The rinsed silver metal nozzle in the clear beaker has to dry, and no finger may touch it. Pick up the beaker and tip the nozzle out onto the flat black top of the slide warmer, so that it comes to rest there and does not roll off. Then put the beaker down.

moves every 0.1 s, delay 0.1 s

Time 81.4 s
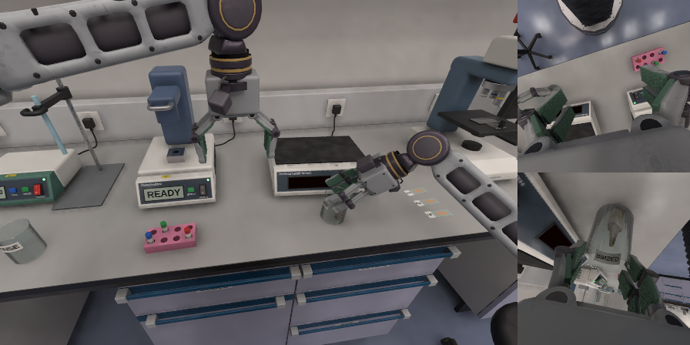C536 R550602368431570518474500403067e633594273 L490556345500600500401500487112e405516294

hold
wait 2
R499498499500500500533
hold
hold
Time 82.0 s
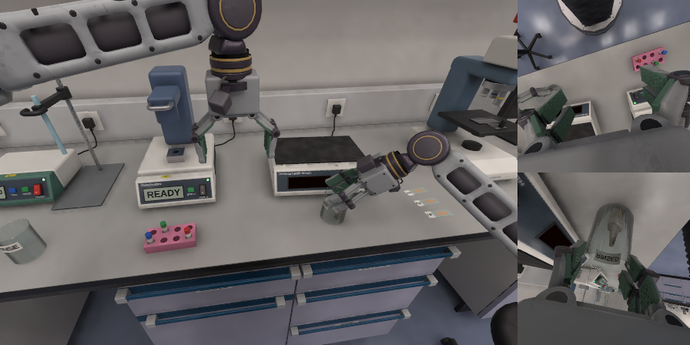C536 R550602368431570518474500403067e633594273 L490556345500600500401500487112e405516294

hold
hold
hold
R501505499502500504500
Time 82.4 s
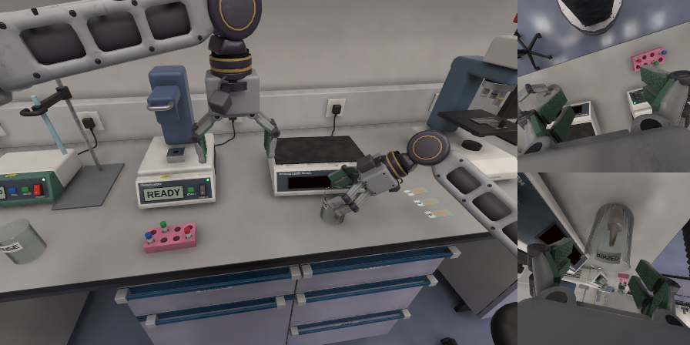C536 R550602368431570518474500403100e633595273 L490556345500600500401500487112e405516294

R501512499503500509500
R501518498504500512500
R501519498504500513500
R501517498503500512500
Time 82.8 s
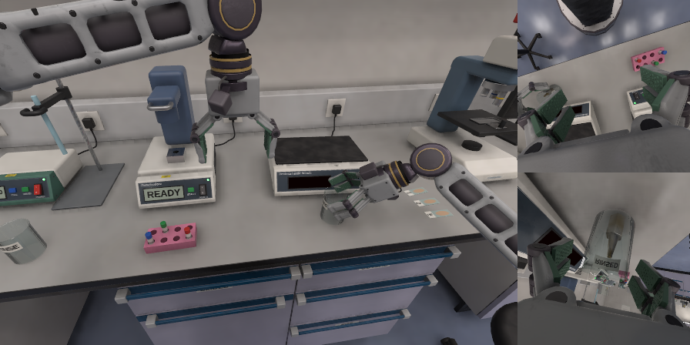C536 R551607368424561520474500403100e633599267 L490556345500600500401500487112e405516294

R501512498503500509500
R500505499
hold
R499498499500500500500
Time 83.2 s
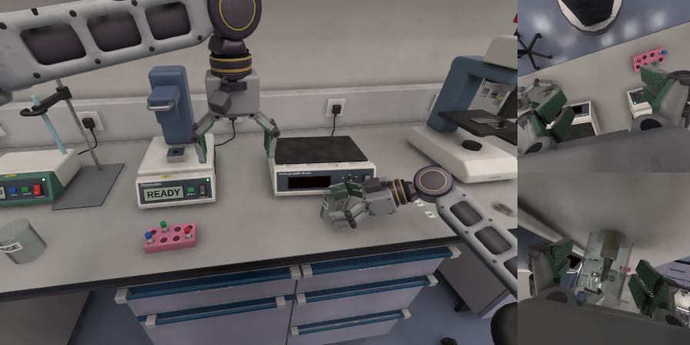C536 R552613368417550523474501403100e630606261 L490556345500600500401500487112e405516294

R499499498500500500460
R499499498500500500460
R499498499500500500460
R499498499500500500466
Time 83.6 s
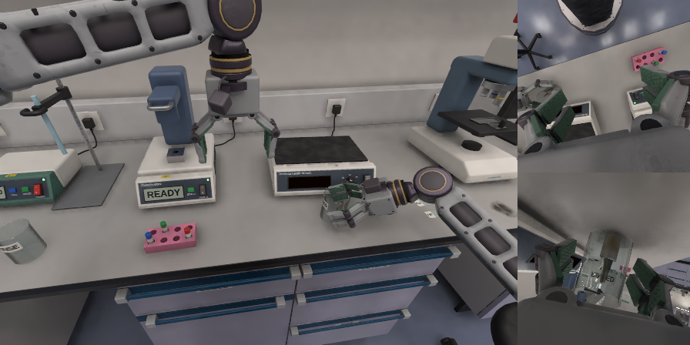C536 R551613368416550523474501403085e630606261 L490556345500600500401500487112e405516294

hold
hold
hold
hold
R500487499
